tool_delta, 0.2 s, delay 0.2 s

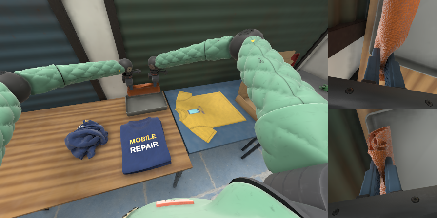R -75 555 807, -6 97 22, 24 23 -94, 10. L -257 552 761, -6 97 23, 25 24 -94, 9. Base. Head -14 46. Camera 1506, 0 72 69, 100 0 0

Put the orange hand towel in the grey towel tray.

R501515543502500500496 L500515544502500500491 B500500500
